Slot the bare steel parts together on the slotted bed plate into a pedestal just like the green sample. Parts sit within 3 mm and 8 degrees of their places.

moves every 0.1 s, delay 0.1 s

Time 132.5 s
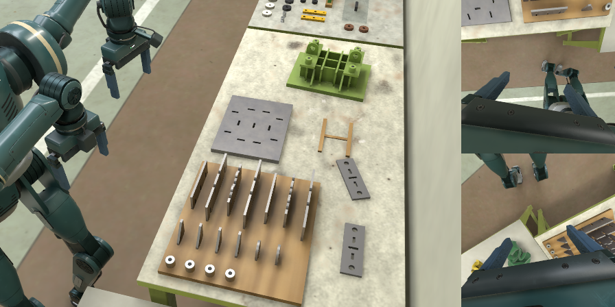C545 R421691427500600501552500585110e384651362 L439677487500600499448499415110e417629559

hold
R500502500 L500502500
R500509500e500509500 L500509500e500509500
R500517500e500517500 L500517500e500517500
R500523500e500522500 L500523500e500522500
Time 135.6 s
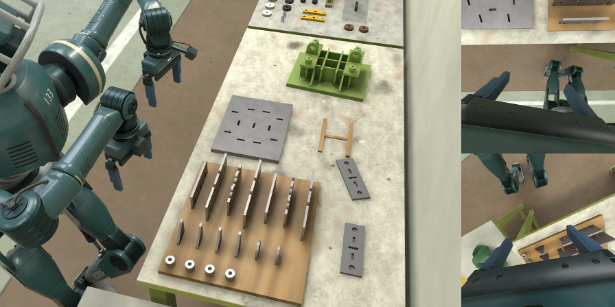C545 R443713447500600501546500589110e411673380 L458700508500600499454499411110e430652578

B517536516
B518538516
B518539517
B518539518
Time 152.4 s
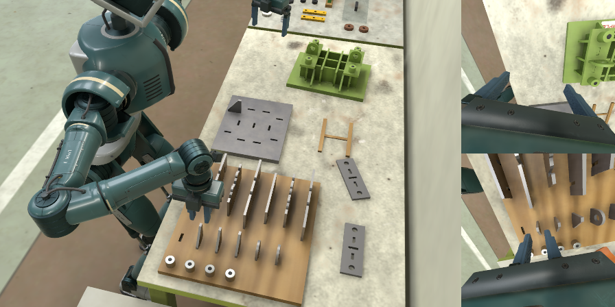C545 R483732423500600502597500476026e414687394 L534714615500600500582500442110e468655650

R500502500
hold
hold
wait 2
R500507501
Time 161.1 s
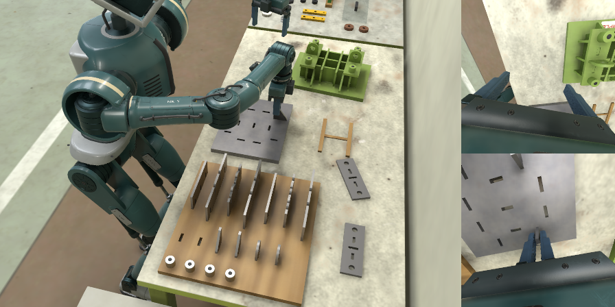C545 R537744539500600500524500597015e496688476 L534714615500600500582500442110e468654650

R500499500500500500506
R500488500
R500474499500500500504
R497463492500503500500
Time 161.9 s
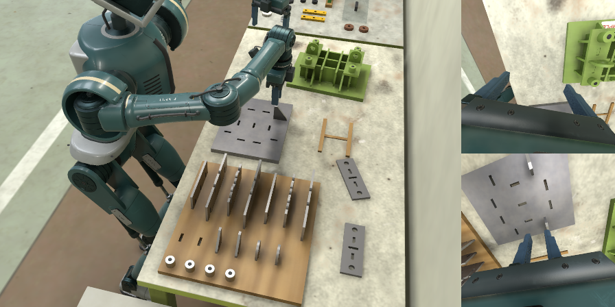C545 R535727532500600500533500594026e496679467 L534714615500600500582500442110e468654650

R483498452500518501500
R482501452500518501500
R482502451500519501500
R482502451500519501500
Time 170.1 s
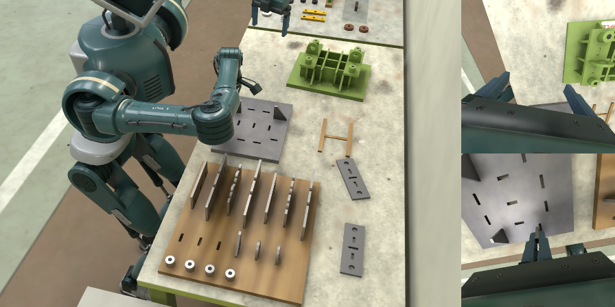C545 R500738524499600501476501403005e492675449 L534714615500600500582500442110e468655650

R503503496
R502503496
R500504497
R499505498
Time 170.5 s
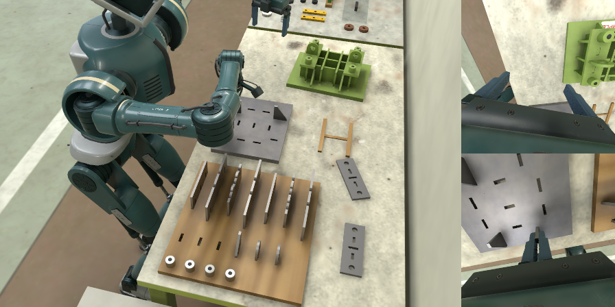C545 R501739522499600500476500403005e492676448 L534714615500600500582500442110e468655650

R500505500
R501504501
R501501502
R501502503
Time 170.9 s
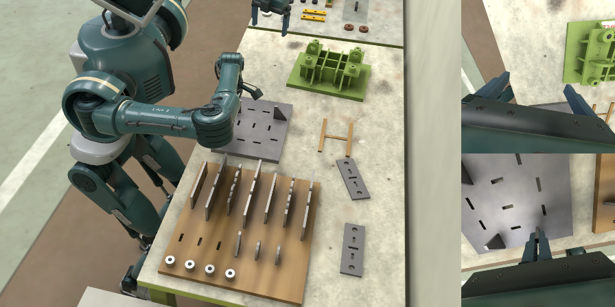C545 R501741522499600500476500403005e492677448 L534714615500600500582500442110e468655650

R501502504
R500502501
R500502499501500499500
R499504498
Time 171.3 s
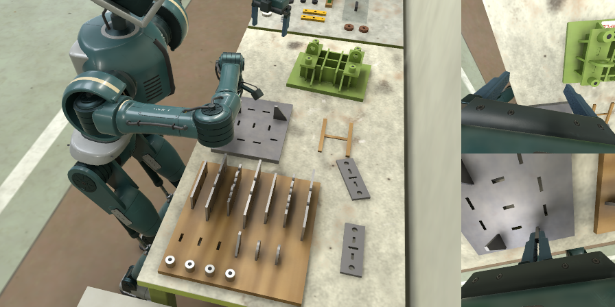C545 R501742523499600500476500403005e492677449 L534714615500600500582500442110e468655650

R500505499
R500506500
R500505500
hold
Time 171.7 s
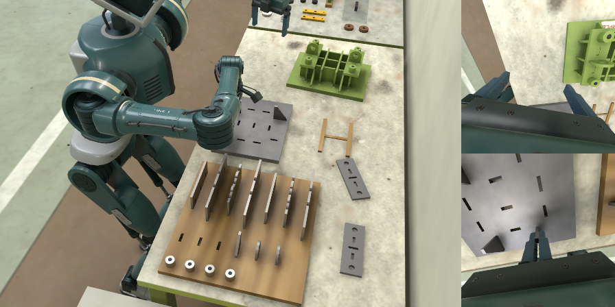C545 R501744522500600501476501403005e492678448 L534714615500600500582500442110e468655650

hold
R500501500500500500511
hold
hold
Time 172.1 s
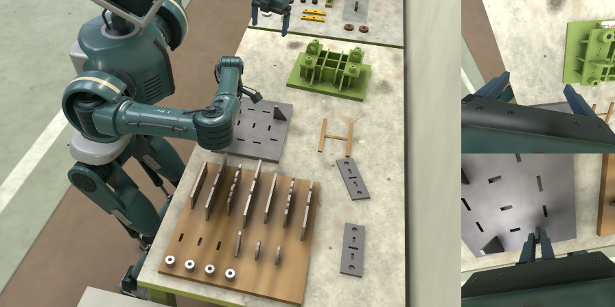C545 R501744522500600501476501403016e492679448 L534714615500600500582500442110e468655650

hold
R500496500500500500506
R500483500
R500469497500498500504
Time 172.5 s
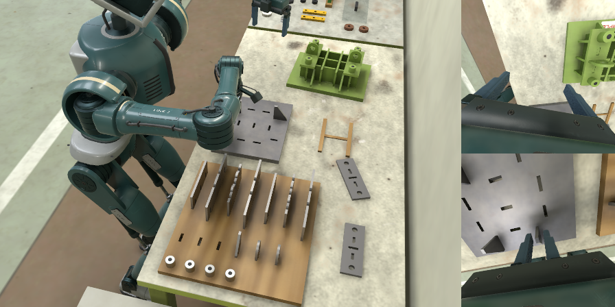C545 R501743522500600501476501403022e492678448 L534714615500600500582500442110e468655650

R500460489500495500500
R501460479500491500500
R501472468500487500500
R502485461500483501500
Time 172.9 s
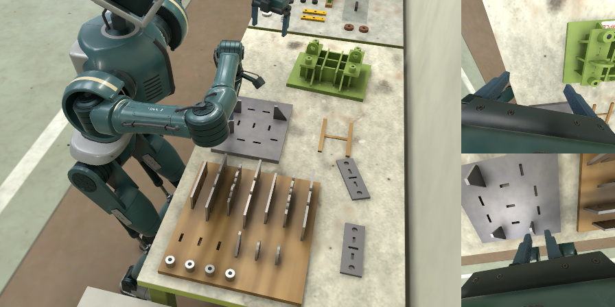C545 R501727516501600501485501401026e489671443 L534714615500600500582500442110e468655650

R502494458499482501500
R502499458499482500500
R502501458500482500500
R502501458500482500500
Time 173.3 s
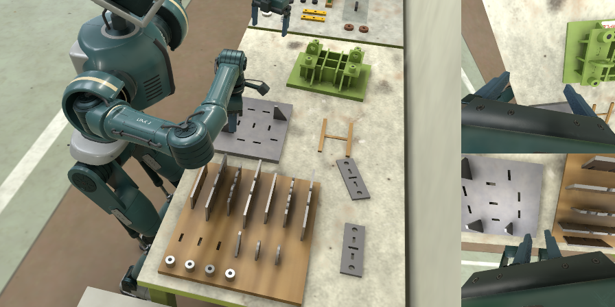C545 R502725498500600501512501401026e481672427 L534714615500600500582500442110e468655650

R502500457499482500500
R502500458499482500500
R502500459500482500500
R502501458500482500500
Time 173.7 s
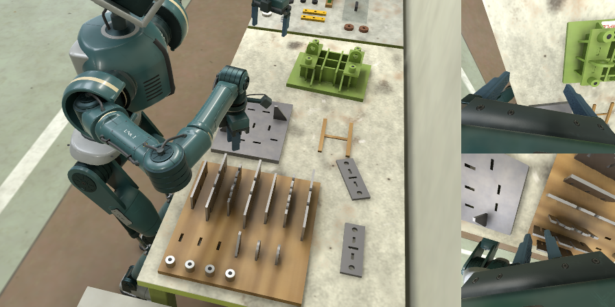C545 R503725479500600501538501408026e469676414 L534714615500600500582500442110e468655650

R502501458499482500500
R502500458499482500500e472503482
R503500458500482500500e472502484
R503500458500482500500
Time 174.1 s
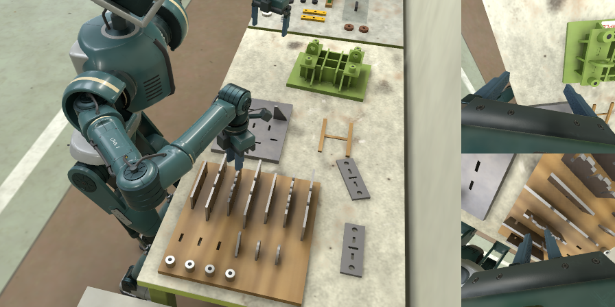C545 R504725463500600501559500419026e457679405 L534714615500600500582500442110e468655650

R502500458499482500500
R502500458499482500500
R502500458500482500500
R502500458500482500500
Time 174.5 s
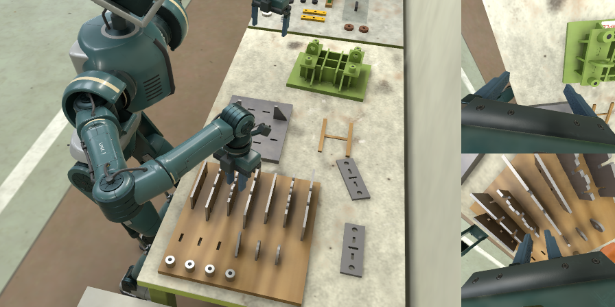C545 R505725445500600501578500438026e446681399 L534714615500600500582500442110e468655650

R502501459499481500500
R502503459499482500500
R502508461500483500500
R502512467500486500500
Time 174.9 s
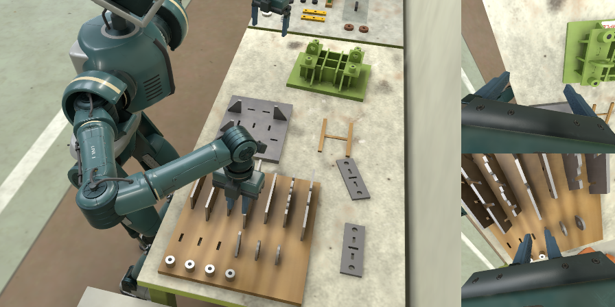C545 R506726425500600501593500464026e438683396 L534714615500600500582500442110e468655650

R501516479500491500500
R501516490499495499500
R500511497
hold
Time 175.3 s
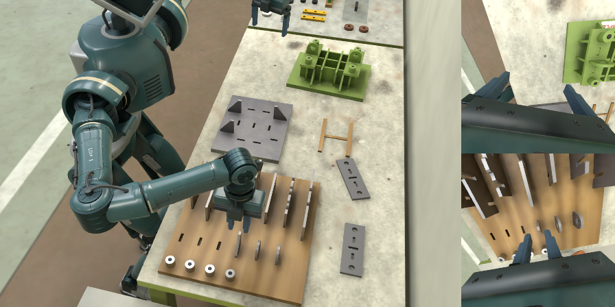C545 R507732417501600500597499476026e434685396 L534714615500600500582500442110e468655650

R500501500
hold
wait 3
R501507500501500501500
R502515501
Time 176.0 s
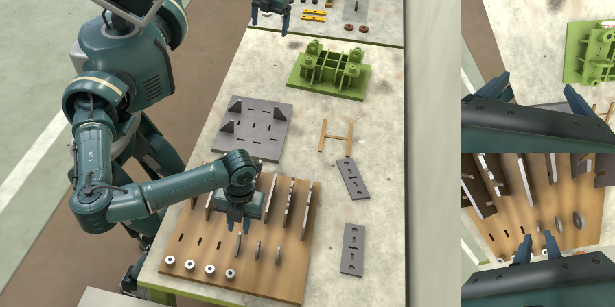C545 R507733417501600500597499476026e434685395 L534714615500600500582500442110e468654650

R502521501
R501522500e501503499
R500519500e500502499
R500513500e500501500
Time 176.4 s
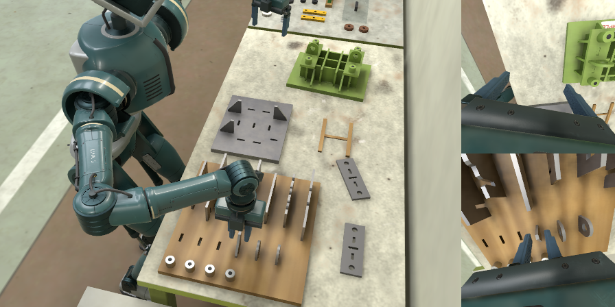C545 R507742417500600501597501476026e435687396 L534714615500600500582500442110e468654650

R500506500
hold
hold
R500500500500500500474
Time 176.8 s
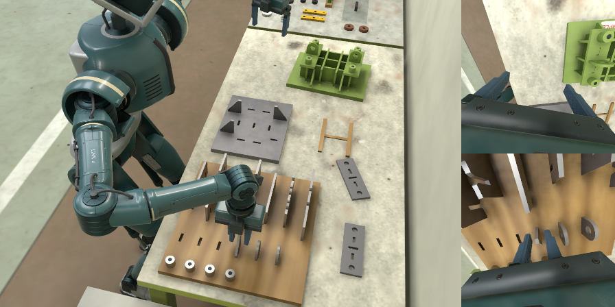C545 R507744417500600501597500476026e435687396 L534714615500600500582500442110e468654650

hold
hold
hold
hold
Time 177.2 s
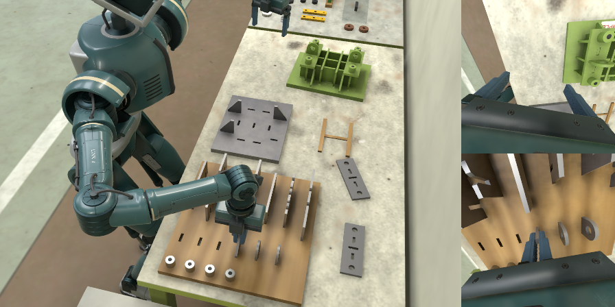C545 R507744417500600501597500476006e435687396 L534714615500600500582500442110e468654650

hold
R500498500
R500492500
R500482500
R501469502500499500500
